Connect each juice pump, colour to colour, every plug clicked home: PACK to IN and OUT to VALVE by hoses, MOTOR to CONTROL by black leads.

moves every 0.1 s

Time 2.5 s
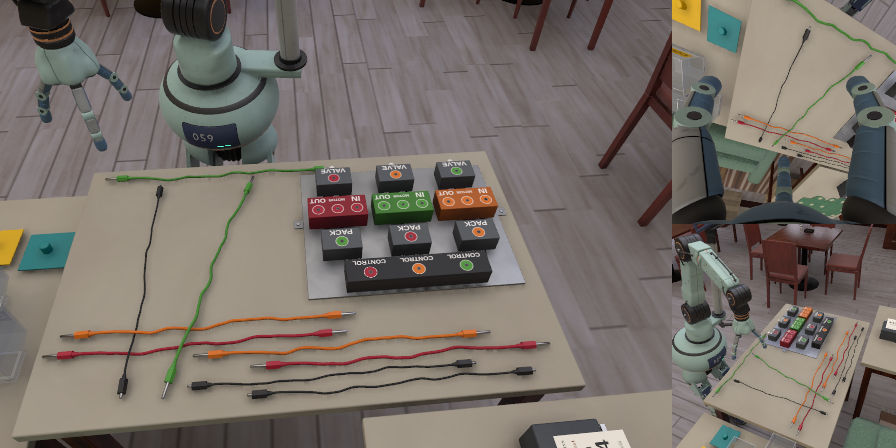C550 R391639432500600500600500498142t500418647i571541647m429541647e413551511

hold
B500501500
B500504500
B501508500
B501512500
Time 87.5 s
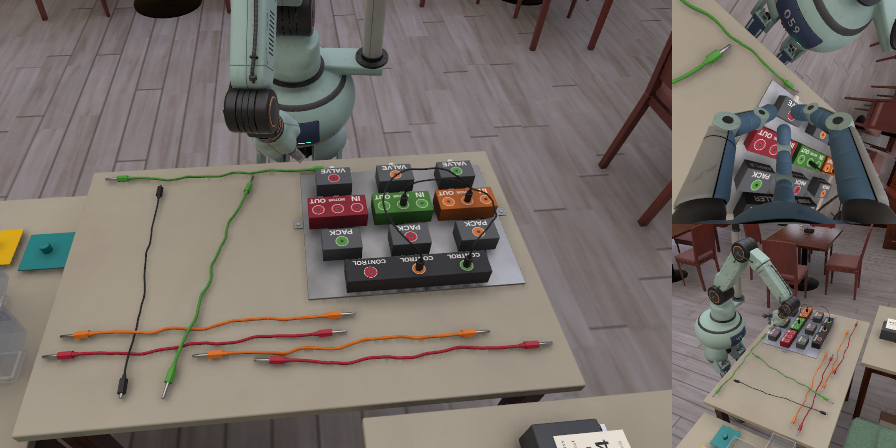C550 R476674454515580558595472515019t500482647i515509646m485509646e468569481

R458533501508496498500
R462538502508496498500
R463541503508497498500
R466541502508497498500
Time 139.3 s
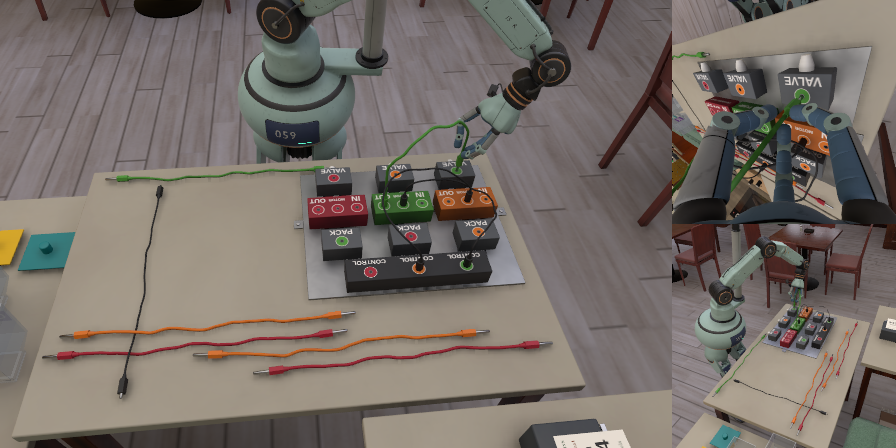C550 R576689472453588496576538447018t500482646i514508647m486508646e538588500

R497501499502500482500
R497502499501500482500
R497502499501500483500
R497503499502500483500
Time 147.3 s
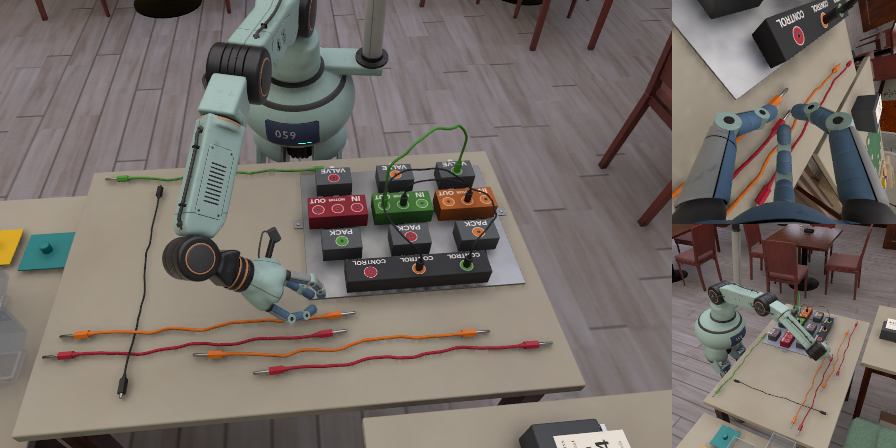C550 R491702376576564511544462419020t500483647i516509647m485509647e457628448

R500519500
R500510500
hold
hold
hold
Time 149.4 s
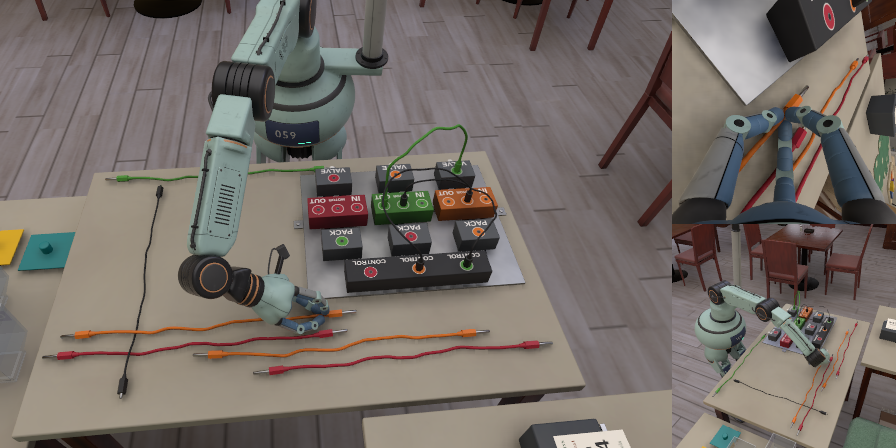C550 R494714377576564511544462419004t500491647i508505647m490507648e458636447

Rt500506499i494497499m505495499
Rt500502499i495497499m502497498
Ri495497499m502497498
Ri494496499
R501502500t500508496i492495494m510492494
Ri492495494
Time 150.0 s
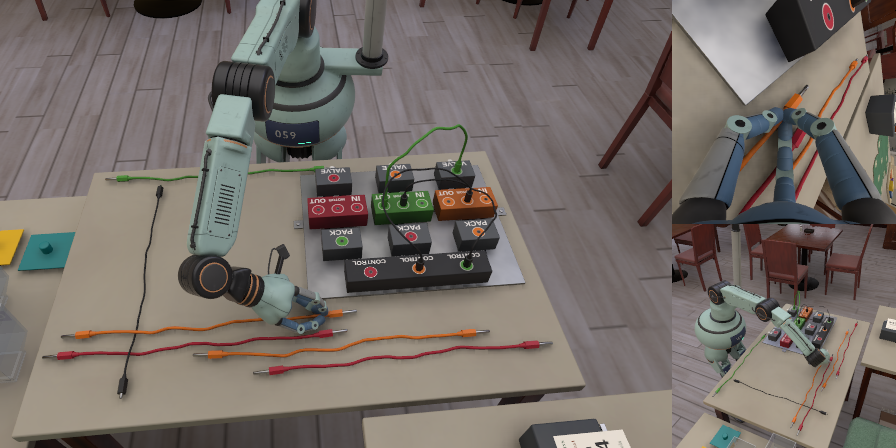C550 R494714376576564510544462419001t500491647i505503647m491507648e458636447

R501503500
R500504500
Rm509493495
R501504500
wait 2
R501502500
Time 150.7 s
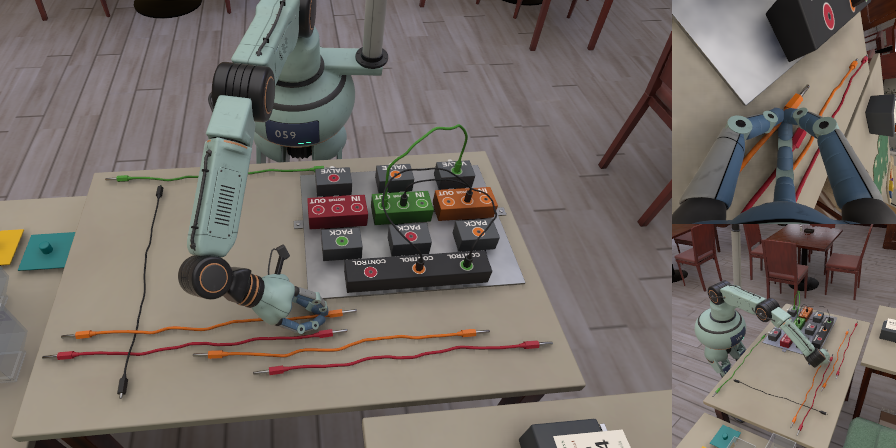C550 R494715376576564510543461419001t500492647i506503647m491507648e458636447

R501498500
R501493500
R500489500
R500486500
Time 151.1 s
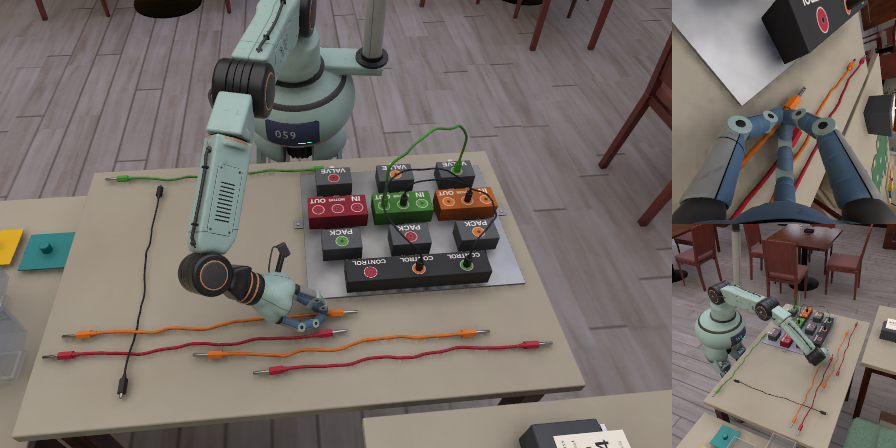C550 R494712376576564510544462419000t500492647i504502646m491507648e458633447

R500482500
R500485500
R500492500
hold
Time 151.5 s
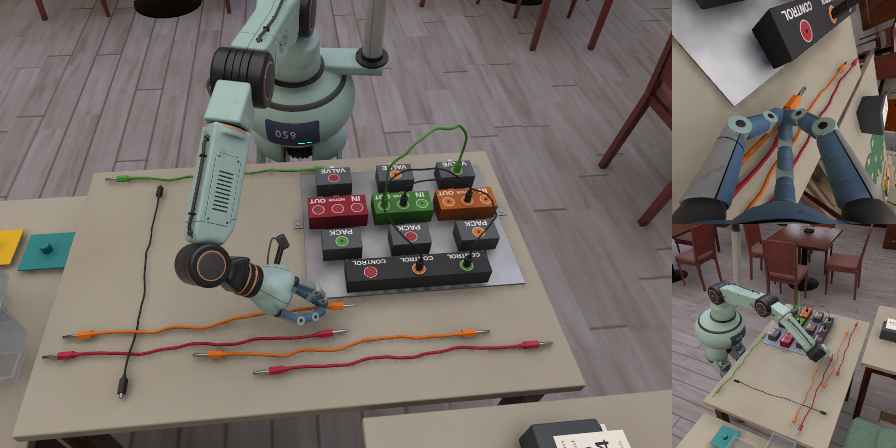C550 R494706377576565510544462418000t500492647i504502646m491507648e458629447

hold
hold
R500482501499500504500
R501463502498499508500
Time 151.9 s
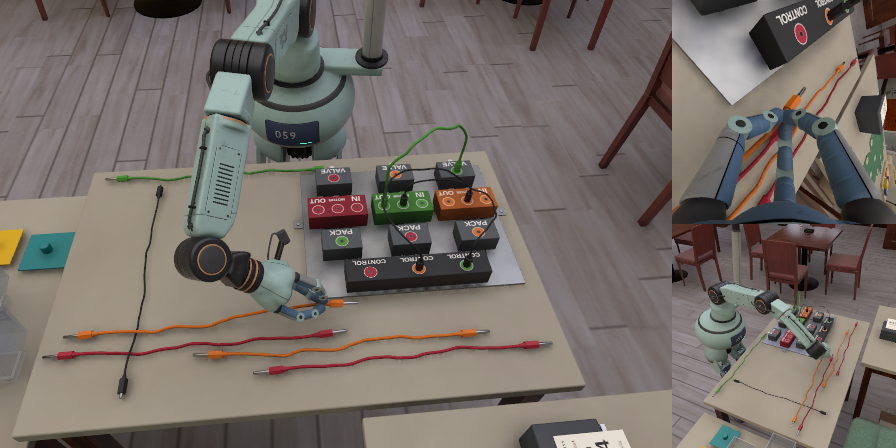C550 R494701377573567510545463419000t500492647i504502646m491507648e459625448

R502452503497498511500
R503451503497498513500
R503448502497498514500
R503448504497498514500
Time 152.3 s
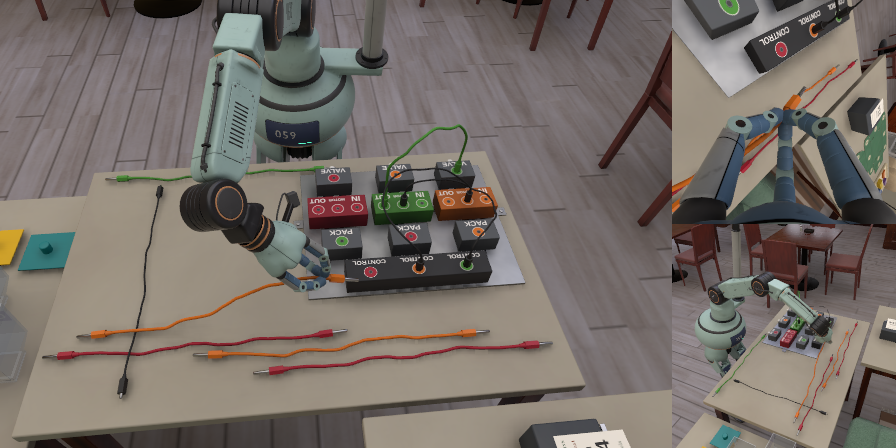C550 R495679378559581508554468422000t500492647i504502646m491507648e464604454

R506450510497498513500
R510453517497498513500
R515462528497498514500
R520471537497498514500
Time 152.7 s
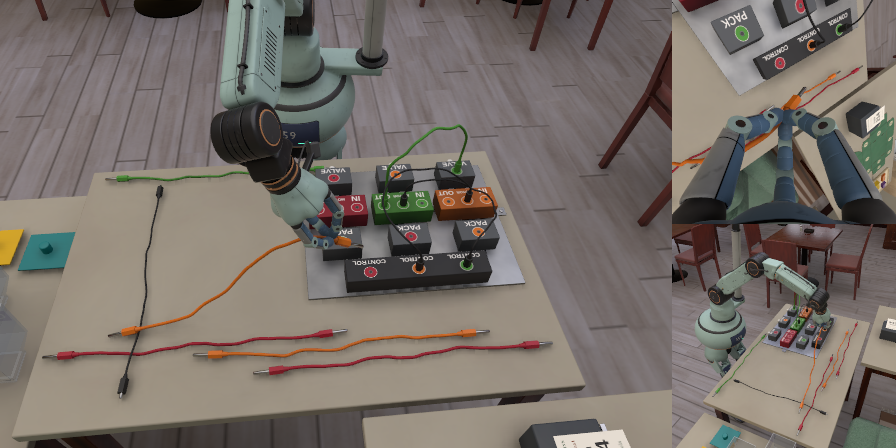C550 R500662388541591504562476425000t500492647i504502646m491507648e471584466

R523477542497498514500
R523481543497498514500
R522483543498498513500
R523483544498498514500
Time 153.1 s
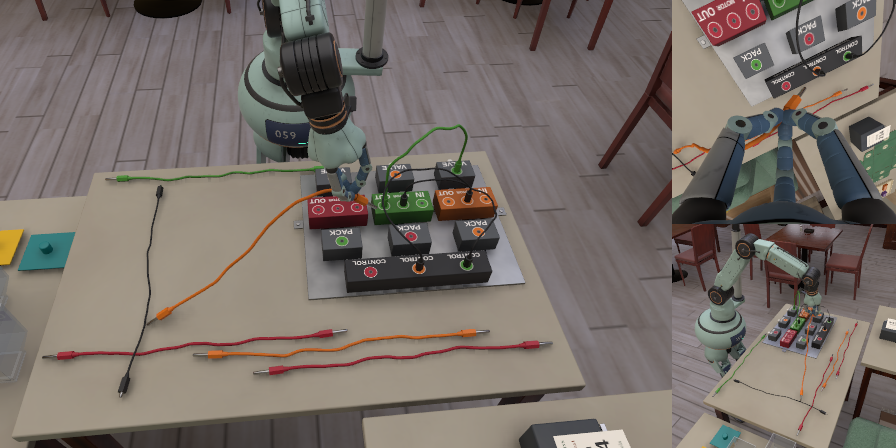C550 R509653407522598500567485428000t500492647i504502646m491507648e479566484

R524483544497498514500
R524483544497498513500
R523483544498498513500
R523483544498498514500
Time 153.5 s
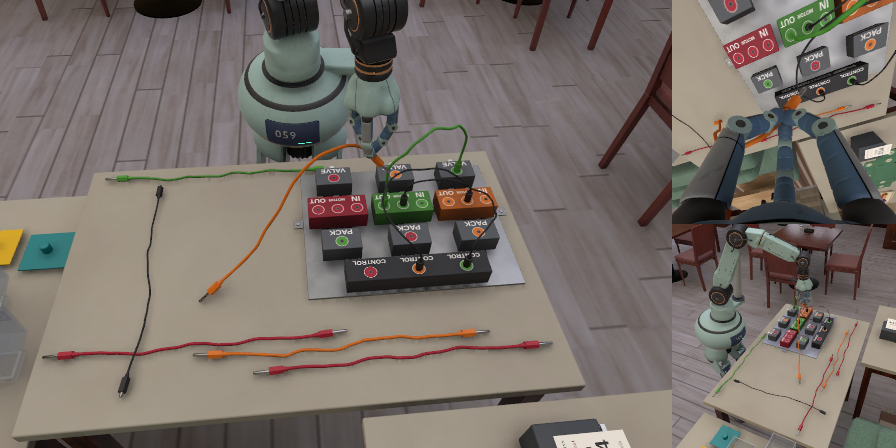C550 R518646426501600495571496430000t500492647i504502646m491507648e483557501

R524483544497498514500
R524484544497498513500
R523486545498498513500
R523491544498499514500
